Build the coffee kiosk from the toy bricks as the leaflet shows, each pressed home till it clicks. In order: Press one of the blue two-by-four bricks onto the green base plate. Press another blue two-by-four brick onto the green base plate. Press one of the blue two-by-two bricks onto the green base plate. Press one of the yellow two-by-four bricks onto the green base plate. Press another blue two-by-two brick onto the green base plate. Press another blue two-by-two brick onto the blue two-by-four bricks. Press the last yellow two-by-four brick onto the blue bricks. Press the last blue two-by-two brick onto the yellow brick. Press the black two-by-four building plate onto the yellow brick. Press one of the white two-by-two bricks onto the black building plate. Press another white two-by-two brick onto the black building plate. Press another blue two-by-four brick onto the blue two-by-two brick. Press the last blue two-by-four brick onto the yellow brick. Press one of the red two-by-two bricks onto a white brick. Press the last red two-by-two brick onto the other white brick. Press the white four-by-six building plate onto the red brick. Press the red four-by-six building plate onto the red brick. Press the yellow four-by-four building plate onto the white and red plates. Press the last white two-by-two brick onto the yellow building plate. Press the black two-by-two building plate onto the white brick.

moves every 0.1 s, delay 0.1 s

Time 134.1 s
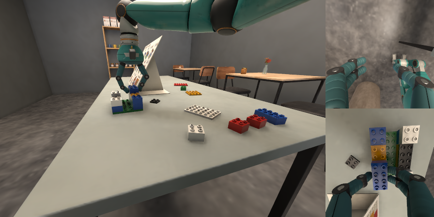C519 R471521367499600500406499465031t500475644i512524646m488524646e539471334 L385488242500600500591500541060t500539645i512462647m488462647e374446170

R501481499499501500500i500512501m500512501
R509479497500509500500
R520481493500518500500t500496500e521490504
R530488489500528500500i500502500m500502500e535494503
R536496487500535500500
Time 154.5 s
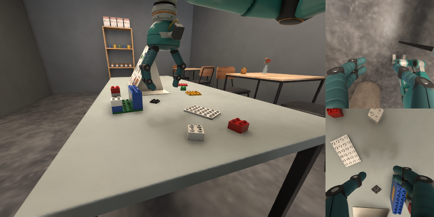C519 R503513339499600501410500457060t500461645i512538647m488539647e574467332 L385488242500600500591500541060t500539645i512462647m488462647e374446170

R553513471499497500500
R552513471499496500500
R551513471499496499500
R548513473499497499500
R543512476499498500500
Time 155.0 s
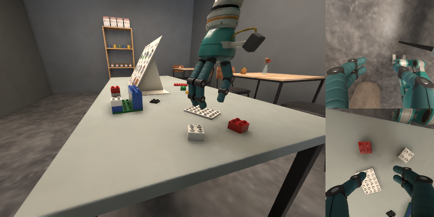C519 R532521323500600501413500451060t500461645i512538647m488539647e604459315 L385488242500600500591500541060t500539645i512462647m488462647e374446170

R532511482
R520509489
R510506495
hold
hold
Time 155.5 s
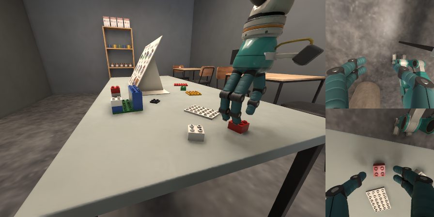C519 R544525316500600500414500449060t500461645i512538647m488539647e615445300 L385488242500600500591500541060t500539645i512462647m488462647e374446170

R500503500t500503500i500498500m500497500
R500506501499499499500t500505500i500495500m500490500
R500511501m500495500
R500514500t500505500i500495500m500495500
R500512500t500505500i500495500m500496500
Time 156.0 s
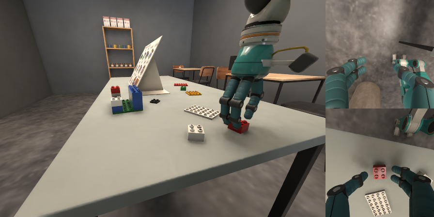C519 R544529316501600499414500449051t500465645i512534647m488533647e614447301 L385488242500600500591500541060t500539645i512462647m488462647e374446170

R500508500t500505500i500495500
R500504500t500503500i500498500
Rt500508498i500493498m500493498
Rt500503499i500497499m500497499
Rt500499500i500499500m500501500
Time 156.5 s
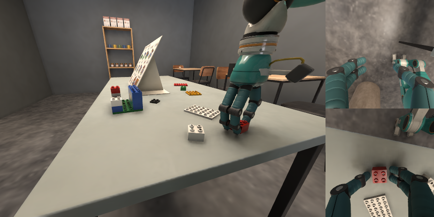C519 R544532316501600499414500449037t500473644i512527646m488526646e614449303 L385488242500600500591500541060t500539645i512462647m488462647e374446170

Rt500501501i500498501m500498501
Rt500509501i500490501m500491501
R499500500t500503500i500498500m500497500
Rt500501500i500498500m500497500
R500499500t500504499i500497499m500496499
R500491500t500512497i500491498m500490497
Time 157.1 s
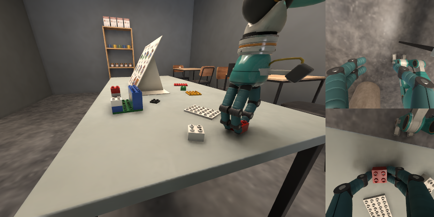C519 R544532316501600499414500449030t500475645i512523647m488523647e614449303 L385488242500600500591500541060t500539645i512462647m488462647e374446170

R498482500t500518494i500486496m500486495
R489474503m500486495
R478470508500501500500t500517494i500486496
R462477513500503500500
R449487517500504500500i500487496e458541549
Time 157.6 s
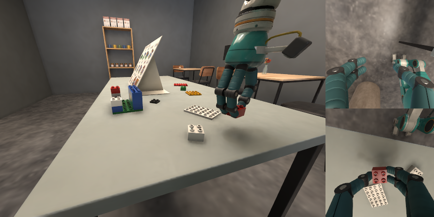C519 R539521317500600500414500449026t500478645i512521646m488521646e612450305 L385488242500600500591500541060t500539645i512462647m488462647e374446170

R444491519501504500500e445537548
R443491518501504500500e442527540
R444491518501504500500
R444491518501503500500
R444492519501503501500
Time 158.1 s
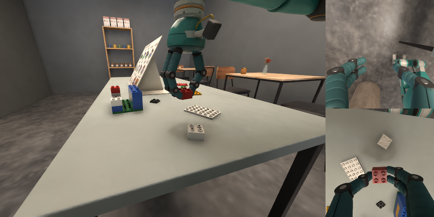C519 R509514327500600500410500456026t500478645i512521646m488521646e583467329 L385488242500600500591500541060t500539645i512462647m488462647e374446170

R444493518501504501500
R443496518501504501500e445492509
R444499518501504501500e448487504
R449500518501503501500
R456502515501503501500
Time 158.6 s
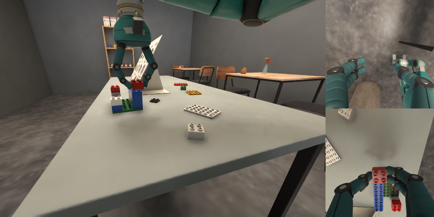C519 R478511337500600500407500463026t500478645i512521646m488521646e552467335 L385488242500600500591500541060t500539645i512462647m488462647e374446170

R469507511
R481508507
R492505504
hold
hold
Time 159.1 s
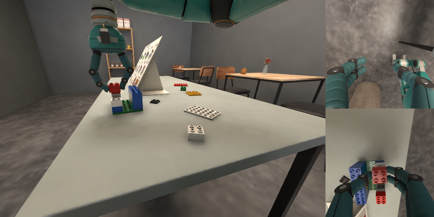C519 R463514342500600500406500465026t500478645i512521646m488521646e537468334 L385489242500600500591500541060t500539645i512462647m488462647e374446170

R500500500
hold
R499502502498500499500
R499504503497500499500
R500507502498500499500
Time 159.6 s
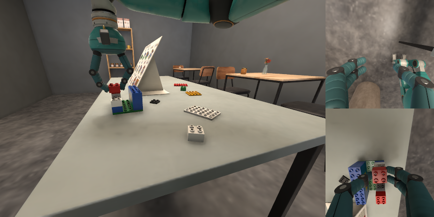C519 R463515343500600499406500465026t500478645i512521646m488521646e536468334 L385489242500600500591500541060t500539645i512462647m488462647e374446170

R500510500
R500510500
R500509501
R500507500
R500503498
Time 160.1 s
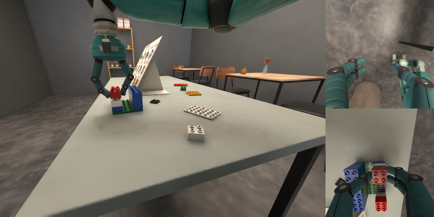C519 R463520343501600497406500465026t500478645i512521646m488521646e536470334 L385489242500600500591500541060t500539645i512462647m488462647e374446170

R501501499
hold
R501502501
R500504501
R500508501
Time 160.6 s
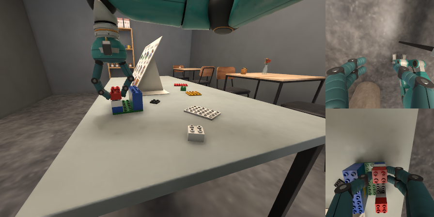C519 R463520343501600498406500465026t500478645i512521646m488521646e536471334 L385489242500600500591500541060t500539645i512462647m488462647e374446170

R500512500
R500512500
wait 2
R500507501t500509497i500493498m500494498
R500505501t500501500i500500501m500500501
R500503501499500500500t500499500i500501500m500501500
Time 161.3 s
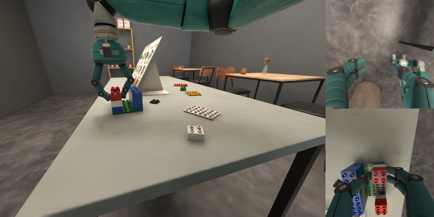C519 R463522343501600498406500465026t500477645i512521646m488521646e536472334 L385489242500600500591500541060t500539645i512462647m488462647e374446170

R500501500t500497500i500503500m500503500
R500498500t500496500i500503500m500503500
R500496500t500494500i500506500m500506500
R500491500
R500488500i500504500m500504500
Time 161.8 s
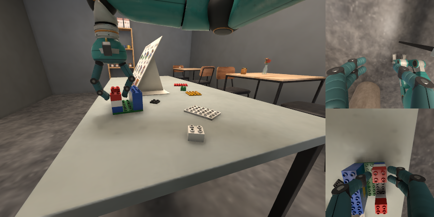C519 R463520343501600497406500465037t500472645i512526647m488526646e536472334 L385489242500600500591500541060t500539645i512462647m488462647e374446170

R500486500
R500487500i500501500m500501500
R500493500i500501500m500501500
hold
R500500500
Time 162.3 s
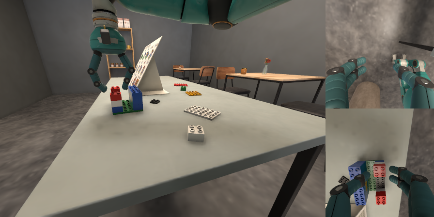C519 R463515343501600497406500465042t500470645i512529647m488529646e536469334 L385489242500600500591500541060t500539645i512462647m488462647e374446170

hold
R500499500t500504500i500496500m500496500
R504494500500501500500t500512500i500488500m500488500
R512489500500504500500i500488500e510490503
R529491498501514500500t500502500i500498500m500498500
R546496497501524500500t500507497i500494498m500494498
R557500497501529500500t500502500i500498500m500499500
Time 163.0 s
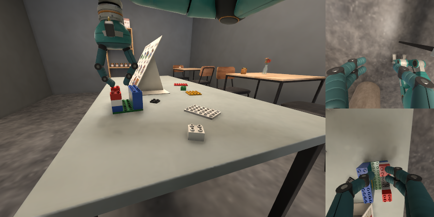C519 R469511343501600498403500475023t500480645i512519647m488520647e542466335 L385488242500600500591500541060t500539645i512462647m488462647e374446170

R562502497501531499500t500509498i500493499m500493499
R563506497500531499500t500512496i500490497m500491497
R562511497500531500500t500499501i500500501m500499501
R561517496500531500500
R560520497499530499500m500504502e557490475
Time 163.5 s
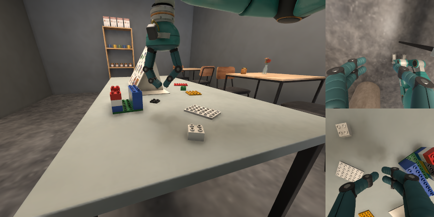C519 R502513341500600500405500532005t500489642i512512645m488512644e576466331 L385488242500600500591500541060t500539645i512462647m488462647e374446170

R555519497499528499500
R548517497500524500500
R535515498500514500500
R522511499
R510506500
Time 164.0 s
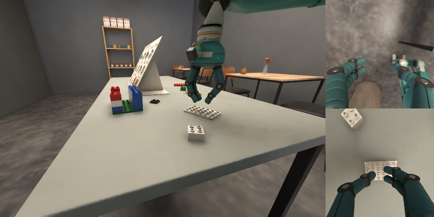C519 R530524339500600500430500571017t500482645i512517647m488516646e602460317 L385489242500600500591500541060t500539645i512462647m488462647e374446170

hold
hold
R500500500
hold
R500503500
R500506500
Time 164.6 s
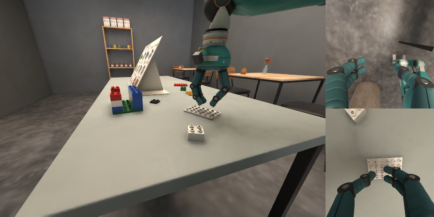C519 R533525339500600500430500571017t500482645i512517647m488516646e603459316 L385489242500600500591500541060t500539645i512462647m488462647e374446170

R501510500
R501511500
R500510500
R500507500
R500504500
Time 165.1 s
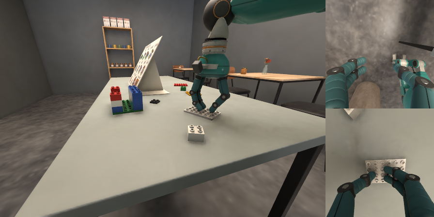C519 R533531339500600500430500571017t500482645i512516647m488516646e603461316 L385489242500600500591500541060t500539645i512462647m488462647e374446170

Ri500501500
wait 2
Rt500504500i500496500m500496500
hold
Rt500505500
Rt500505500i500501500m500496500
Rt500505500
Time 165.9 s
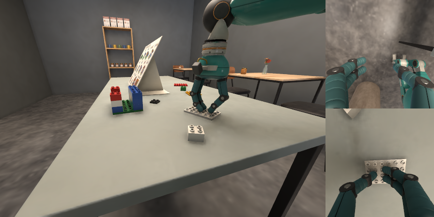C519 R533531340500600500430500571010t500486645i512513646m488513646e603461316 L385489242500600500591500541060t500539645i512462647m488462647e374446170

Rt500505500m500495500
Rt500501500
Rm500494499
Rm500493499
hold
Rt500501499m500493499
R501502499499500500500t500503499m500497499
Rt500513494i500492497m500490495
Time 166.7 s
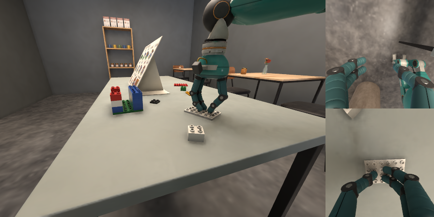C519 R533531340500600500430500571009t500486646i512514646m488511648e603461316 L385489242500600500591500541060t500539645i512462647m488462647e374446170

Rt500523489i500485494m500482492
Rt500529483i500481491m500477488
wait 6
R500501500
R500499500
R500497500
R500491500t500524487i500486494m500481491
R500483500t500520490i500492497m500482492
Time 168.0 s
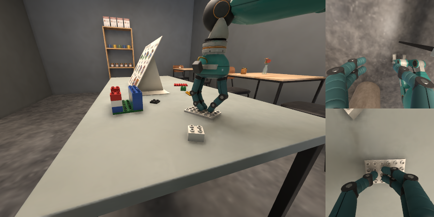C519 R533530339500600500429500571004t500489646i512508644m488512647e603461316 L385489242500600500591500541060t500539645i512462647m488462647e374446170

R493477501500496500500t500516492i500502502
R480471504500489500500t500506497i500502502m500493498
R465473507500480500500t500509496i500499501m500492497
R462482507500478500500t500498503i500505505m500501502e467507523
R479493504t500498503i500504505m500501502e479503513
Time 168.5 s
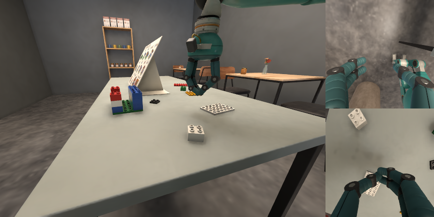C519 R525517341500600500419500558000t500497642i512503642m488503645e597461321 L385489242500600500591500541060t500539645i512462647m488462647e374446170

Ri500503504
R501501500500500500500i500498501
Rt500502499i500499499m500497499
Rt500503499i500499499
R500500500
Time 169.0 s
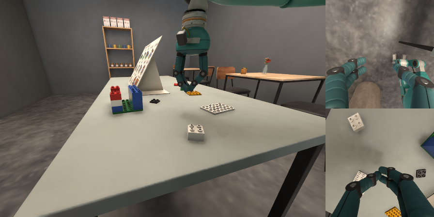C519 R519515342500600500413500549000t500496645i512506646m488504647e592462324 L385488242500600500591500541060t500539645i512462647m488462647e374446170

Ri500499500m500497499
hold
hold
Rm500498499
Rt500501500
hold
hold
Rt500501499
hold
hold
Rt500502499
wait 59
R505501501500495500500
R511503503500489500500t500500499i500500499m500500499
R518505505500482500500t500494500i500505500m500506499
R524506507500476500500t500488501i500509501m500511500
R529507509500471500500t500487501i500510501m500511500
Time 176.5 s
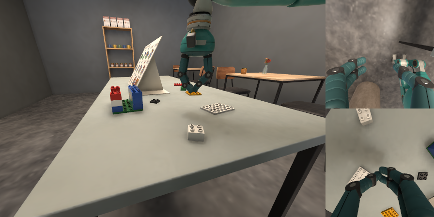C519 R524516343500600500406500534000t500495644i512507646m488505646e595461322 L385488242500600500591500541060t500539645i512462647m488462647e374446170

R533509510500467500500
R534509510500466500500t500496500
R533508509500467500500
R529508508500471500500
R524508507500478500500
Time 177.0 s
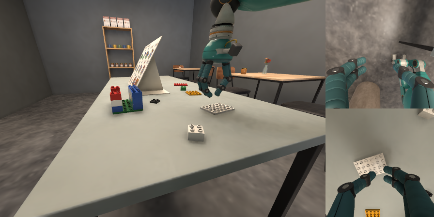C519 R542521348500600500403500475016t500482645i512516647m488516646e607456312 L385488242500600500591500541060t500539645i512462647m488462647e374446170

R519508506500488500500
R514508505
R508505502
hold
hold
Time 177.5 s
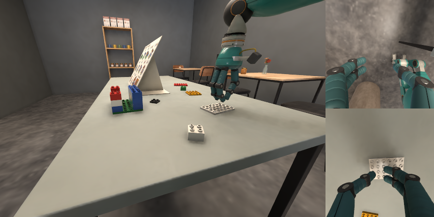C519 R551525351500600500410500456017t500482645i512517647m488516646e611453308 L385488242500600500591500541060t500539645i512462647m488462647e374446170

hold
R497503499
R495506499
R496510499
R498512499500499500500
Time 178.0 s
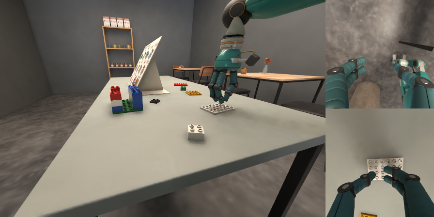C519 R550527351500600500410500456017t500482645i512517647m488516646e610454308 L385488242500600500591500541060t500539645i512462647m488462647e374446170

R499510499
R500507500
R500504500
hold
Rm500501501
Ri500502501m500502501
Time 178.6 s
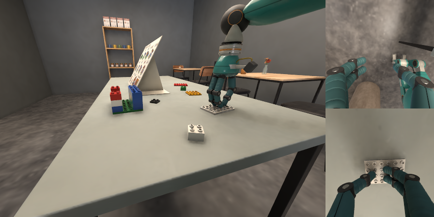C519 R549530351500600500411500455015t500482645i512515646m488515646e610456309 L385488242500600500591500541060t500539645i512462647m488462647e374446170

Rt500504500i500498501m500498501
Rt500505500i500497501m500497501
Rt500505500i500496501m500497501
Rt500505500i500495500m500496500
Rt500505500i500499500m500495500
Rt500501500
Ri500500499m500494500
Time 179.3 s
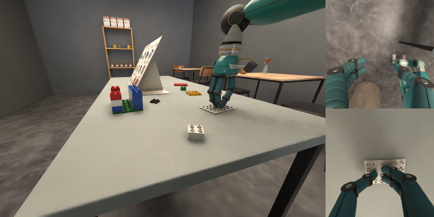C519 R549530351500600500411500455008t500486647i512512647m488511647e610456309 L385488242500600500591500541060t500539645i512462647m488462647e374446170

Rm500494500
Rt500503499i500499500m500498499
Rt500514494i500492497m500491495
Rt500523488i500484493m500484491
Rt500530483i500479490m500478489
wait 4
R501502500
R501501500
R501500500
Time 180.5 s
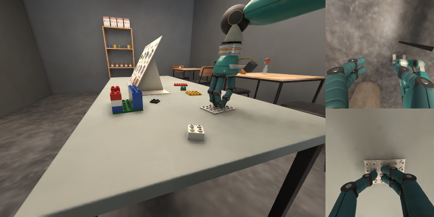C519 R549530351500600500411500455007t500486646i512510646m488510647e610456309 L385488242500600500591500541060t500539645i512462647m488462647e374446170

R501498500
R501494500t500527485i500481491m500480490
R500487500t500522489i500485493m500484492
R497480500
R485474500500501500500
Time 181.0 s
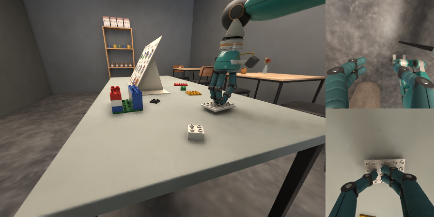C519 R549526351500600500411500455007t500487646i512511647m488510647e610455309 L385488242500600500591500541060t500539645i512462647m488462647e374446170

R470473501500502500500e484506517
R454479501500502500500e472515528
R443486500500502500500e462520534
R439489500500503500500e452518535
R439489500500503500500
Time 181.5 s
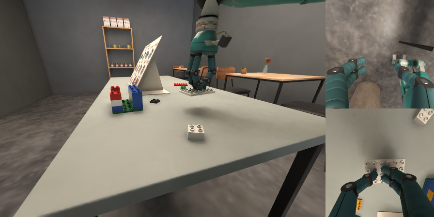C519 R527515351500600500409500458007t500487646i512511647m488510647e599460320 L385488242500600500591500541060t500539645i512462647m488462647e374446170

R440490500500503500500
R440491500500503500500
R439492500501502500500
R439495500501502500500
R444498500501503500500
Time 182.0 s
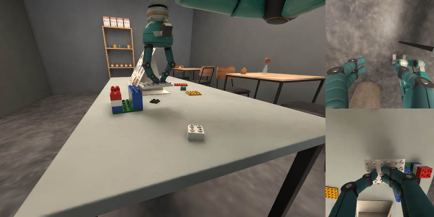C519 R493510351500600500407500463007t500487646i512511647m488510647e568466334 L385488242500600500591500541060t500539645i512462647m488462647e374446170

R451500500t500523489i500484493m500482492e453498502
R464503500500501501500t500525486i500482491m500480490
R478506500t500528484i500480490m500478489
R491505501t500526486m500479490
R498502500t500521489i500485493m500483492
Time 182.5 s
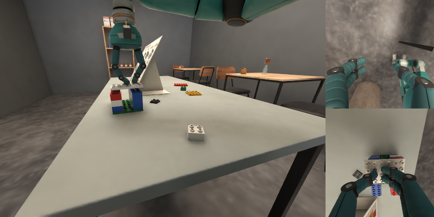C519 R473511351501600499406500466007t500487646i512511647m488510647e545467335 L385488242500600500591500541060t500539645i512462647m488462647e374446170

R500500500501500501500
hold
R500500500
R499501500499499501500
R499502499499498502500
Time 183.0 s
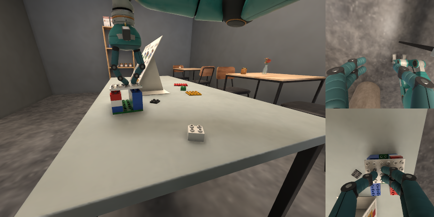C519 R472511351500600500406500465007t500487646i512511647m488510647e544467335 L385488242500600500591500541060t500539645i512462647m488462647e374446170

R499503499
R500503500500500501500
R500504500
R500505500
R500506500
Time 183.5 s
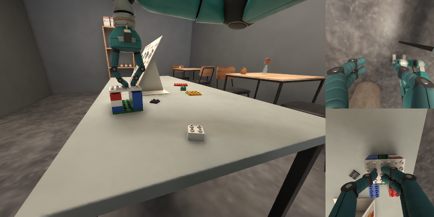C519 R472513351497600499407497464007t500487646i512511647m488510647e545468335 L385488242500600500591500541060t500539645i512462647m488462647e374446170

R500507500501500500500
R500510499t500524488i500483492m500481491
R500513499501500500500t500526486i500481491m500480490
R500516499501500500500t500529484i500479490m500478489
R500519499501500500500
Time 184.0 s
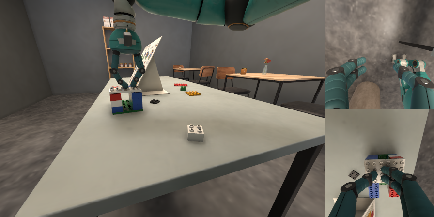C519 R472514351496600502407497464007t500486646i512511646m488510647e546469335 L385488242500600500591500541060t500539645i512462647m488462647e374446170

R501521500i500479490
R501523500500500500500
hold
hold
R500517500497500498500t500529484i500479490
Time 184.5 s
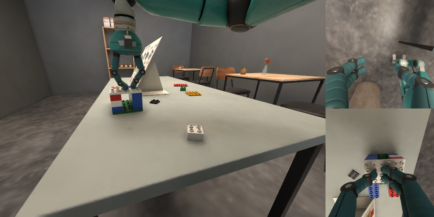C519 R472515351495600505407497464007t500486646i512511646m488510647e547470336 L385489242500600500591500541060t500539645i512462647m488462647e374446170

R500512501496500498500t500522489i500486494m500485493
R500507501496499499500t500507496i500498498m500497497
R500502501497500499500t500497499i500506500m500506500
R500500500t500495499i500507500m500508500
R500497500t500494500i500508501m500508501
